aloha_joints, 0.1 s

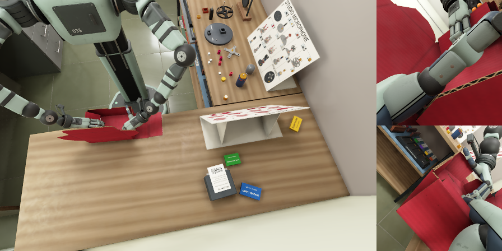R joints 89 40 29 100 -8 -12 -119, 383 -147 810, 2 10 -99, 10 99 10, 81, tips 13 -31 89, 18 110 90, 4 110 91, -10 111 88. L joints 67 38 57 90 -12 -6 -102, 434 43 813, 0 -40 -92, -51 79 -34, 41, tips 102 1 27, 18 -52 105, 4 -53 105, -11 -52 102. Torso joints 825. Base. Camera 830 279 1754, -36 8 -93, 19 98 2
[1.168, 0.663, 0.987, 1.575, -0.203, -0.098, -1.772, 0.50, 0.102, 0.001, 0.027, 0.018, -0.052, 0.105, 0.004, -0.053, 0.105, -0.011, -0.052, 0.102, 1.553, 0.704, 0.510, 1.739, -0.147, -0.214, -2.082, 1.00, 0.013, -0.031, 0.089, 0.018, 0.110, 0.090, 0.004, 0.110, 0.091, -0.010, 0.111, 0.088, 0.825, 0.000, 0.000, 0.000]

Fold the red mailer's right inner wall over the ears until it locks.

[1.158, 0.653, 0.988, 1.550, -0.197, -0.118, -1.757, 0.45, 0.102, -0.001, 0.026, 0.017, -0.052, 0.105, 0.004, -0.052, 0.105, -0.011, -0.052, 0.102, 1.531, 0.705, 0.509, 1.715, -0.154, -0.231, -2.085, 1.00, 0.013, -0.031, 0.089, 0.018, 0.109, 0.090, 0.004, 0.111, 0.091, -0.011, 0.110, 0.088, 0.824, 0.000, 0.000, 0.000]
